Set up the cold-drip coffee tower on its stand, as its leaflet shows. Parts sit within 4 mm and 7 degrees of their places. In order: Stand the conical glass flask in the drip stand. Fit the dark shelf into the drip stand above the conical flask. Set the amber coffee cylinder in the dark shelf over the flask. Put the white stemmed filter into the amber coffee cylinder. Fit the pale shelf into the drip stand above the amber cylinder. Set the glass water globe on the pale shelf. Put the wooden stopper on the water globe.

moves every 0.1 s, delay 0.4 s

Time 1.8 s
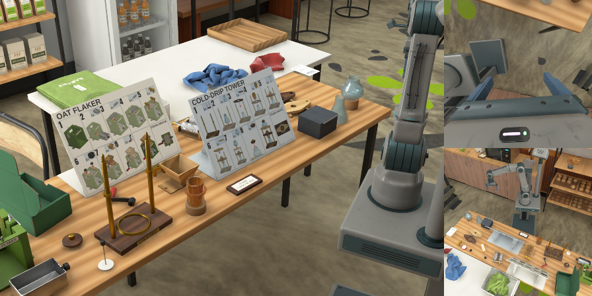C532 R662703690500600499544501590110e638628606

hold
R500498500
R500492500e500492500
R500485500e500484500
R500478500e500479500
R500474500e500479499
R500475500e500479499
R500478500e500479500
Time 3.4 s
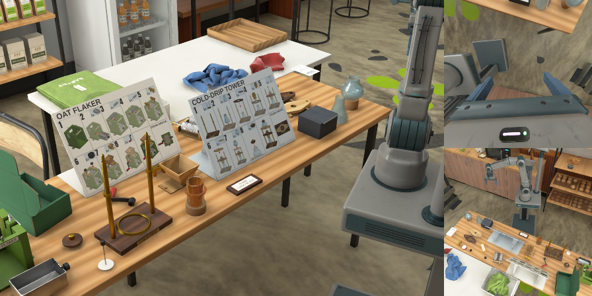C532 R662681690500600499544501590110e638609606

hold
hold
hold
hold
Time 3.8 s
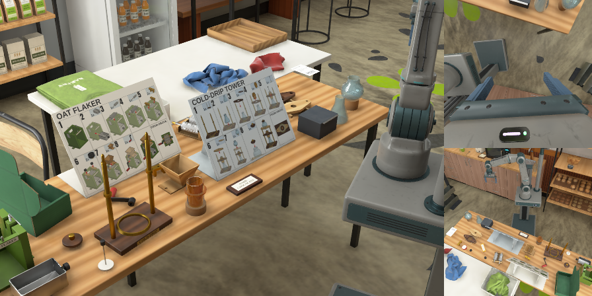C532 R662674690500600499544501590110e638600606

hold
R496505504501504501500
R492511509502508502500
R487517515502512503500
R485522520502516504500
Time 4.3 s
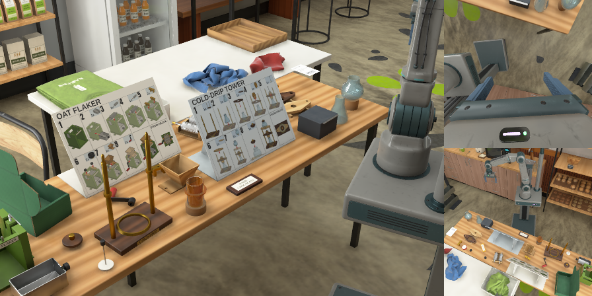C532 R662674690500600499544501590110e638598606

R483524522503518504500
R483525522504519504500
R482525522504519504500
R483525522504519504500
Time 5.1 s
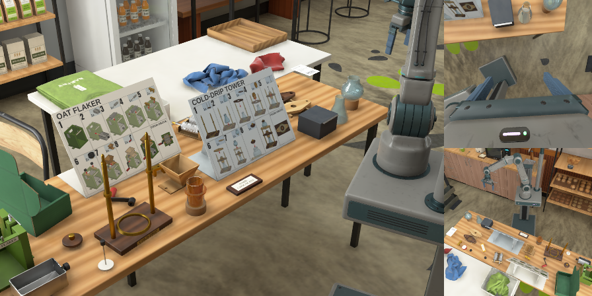C532 R651688703493599507574500567110e638600616

R484525523506519502500
R484525522506519502489
R485525522506519501500
R485525522506518501491
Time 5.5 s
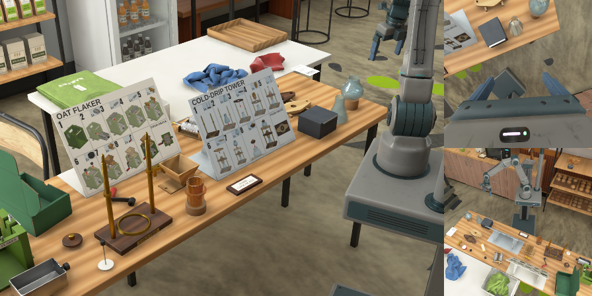C532 R644699712492598516590500544105e637603623

R485525522506518501500
R486525522506519500500
R486525522506519500500
R485525522505519500500
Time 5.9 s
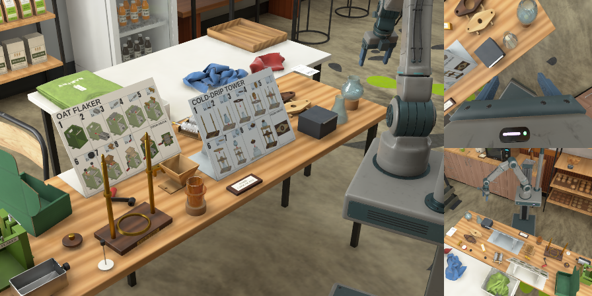C532 R637710722496597525599500517084e634606632

R486525522505519499500
R486526521506519498500
R486526521506519498500
R486526520505519498500
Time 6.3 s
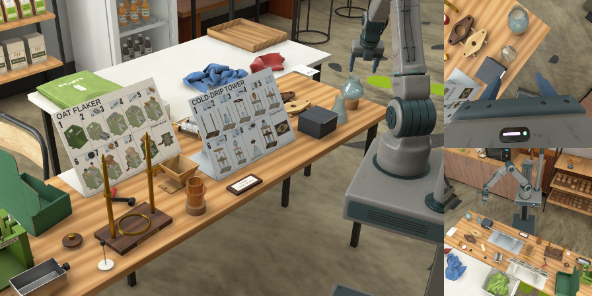C532 R631721731503594533599500490075e625612641

R487526520505519497500
R487526520505518497500
R487525519505518497500
R489523517505517496500
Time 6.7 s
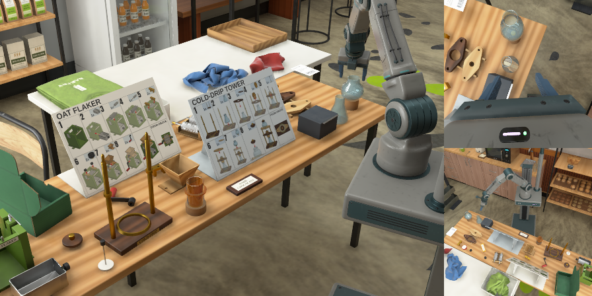C532 R625732740515591538593500463075e609622649

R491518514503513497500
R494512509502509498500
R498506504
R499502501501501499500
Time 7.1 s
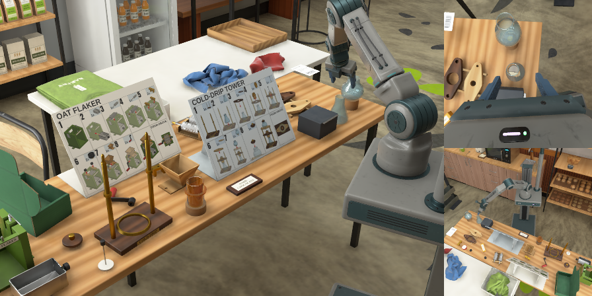C532 R619743748529588538579500439075e591638656

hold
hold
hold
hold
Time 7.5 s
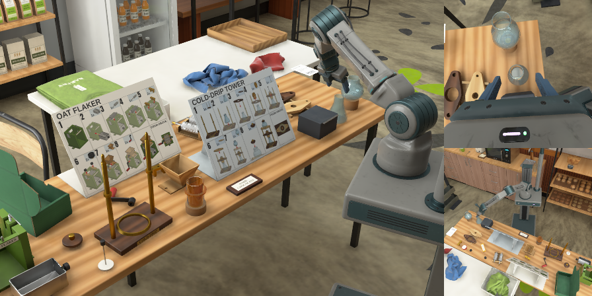C532 R616749753538585537570500428075e582650658

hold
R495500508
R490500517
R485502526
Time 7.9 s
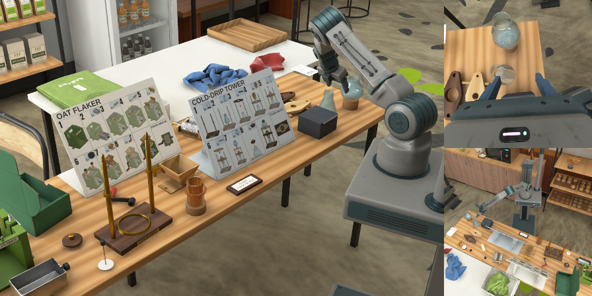C532 R616749753538585537570500428075e582650658

R485506530
R493515526
R501524520
R508529515500500501500
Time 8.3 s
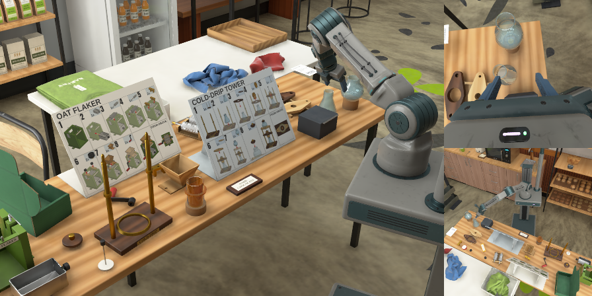C532 R614749756538585537570500428075e582652659

R510530513
R510525510500500500500
R507519507
R503510503
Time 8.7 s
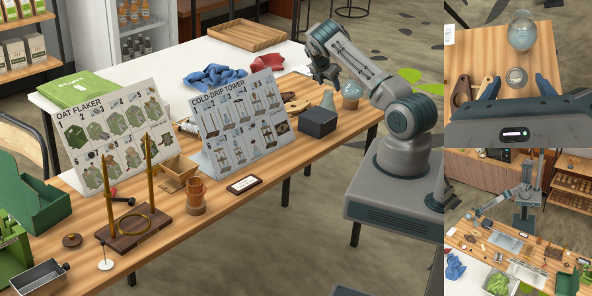C532 R610755766538585537570500428075e584664666

hold
hold
hold
hold
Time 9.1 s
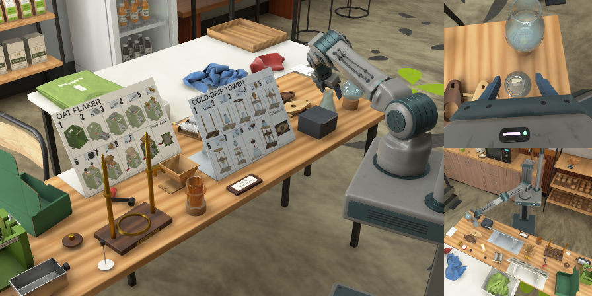C532 R614766771538585536570499428075e588674671

R500500500500500500460
R500500500501500501460
R501500500501500501460
R501500500500500500490
R500500500500500500490
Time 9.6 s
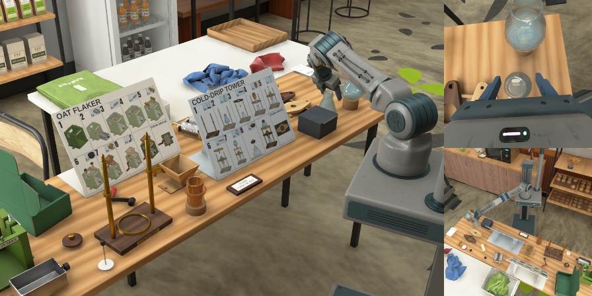C532 R614767771538585537570500428075e588675672

R500500500500500500490
hold
hold
R500489500
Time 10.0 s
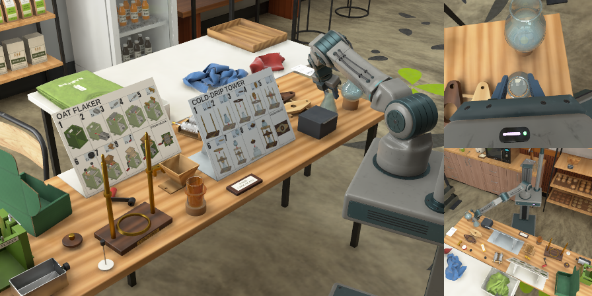C532 R614766771537585537570500428041e589674672

R501475499
R502459497
R504450493500499500500
R505446488
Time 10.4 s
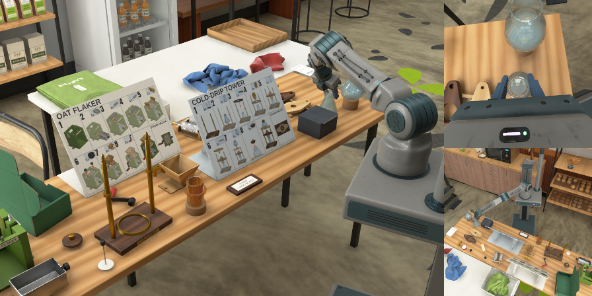C532 R614766771537585537570500428041e588674672

R505446482500499499500
R503447476500499499500
R501449473499499500500
R500451470
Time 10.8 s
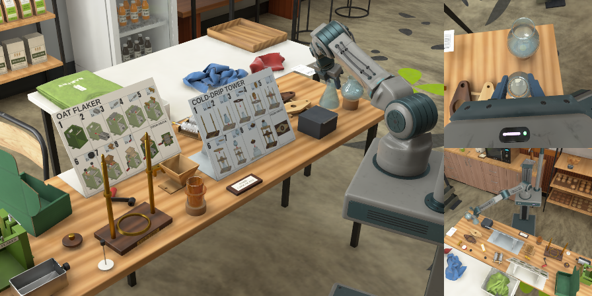C532 R615752770537585537570501429041e589663668

R499452468
R497452467
R496453466
R497454466
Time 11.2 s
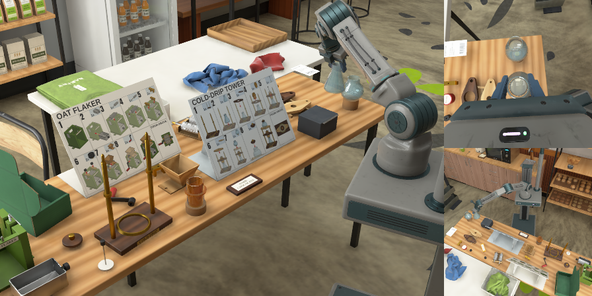C532 R617729761537585538571500430041e588643658

R498454467
R498455467
R498458469
R498467476
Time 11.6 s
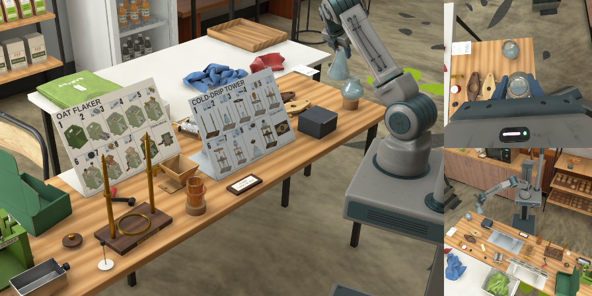C532 R616709747536585538572500430041e588627643

R499477484
R499488493
hold
hold
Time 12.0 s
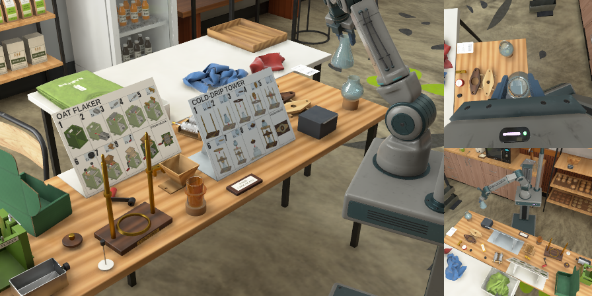C532 R615690734536585538572500430041e592614627

hold
hold
B506500506
B517500517
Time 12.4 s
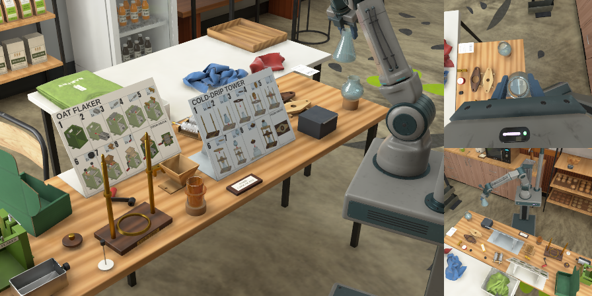C532 R615684729537585537571500430041e594611622

R498500500 B529501531
R495500500 B540502544
B549502553
R498499499500499500500 B557503559
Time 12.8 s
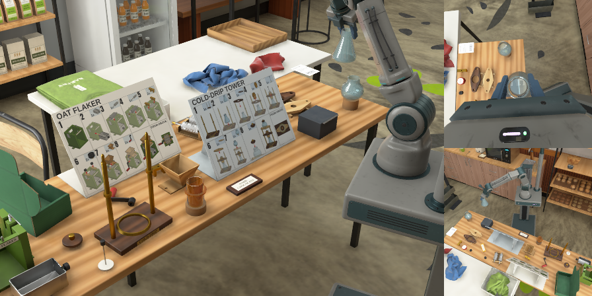C532 R614684729537585538571500430041e593611622

B563504565
B567504570
B567504569
B566504568
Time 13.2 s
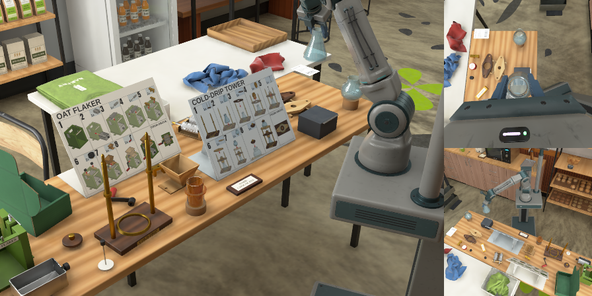C532 R582684731532585542579500439041e574611622

B562504566
R500499499 B557504559
B549503550
R502499500 B540502539
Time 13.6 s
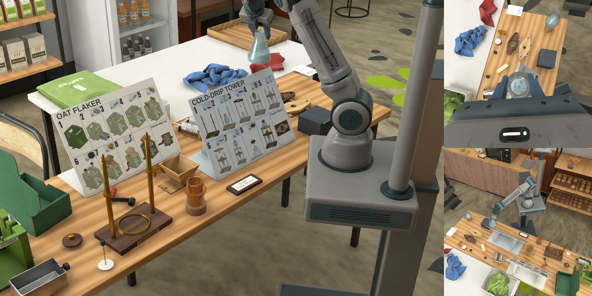C532 R528684725523585547590500456041e542611616

B528501527
R503499501 B516501516
R503499501 B505501507
B497501508
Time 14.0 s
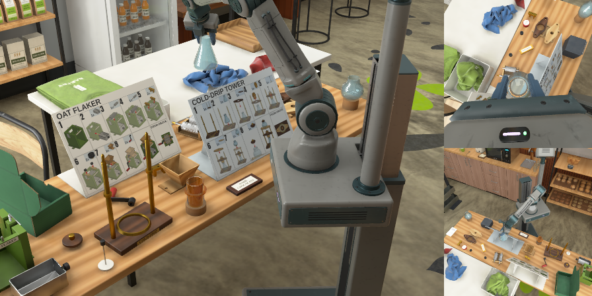C532 R481684710514585551596500473041e515611606

B492501519
B488500534
R499499498 B485500547
B481500556
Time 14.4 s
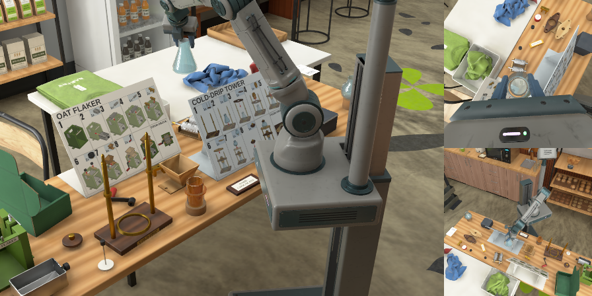C532 R467684704511585551598500479041e506611602

B478499564
B475499572
R500499499 B472498579
B470498583
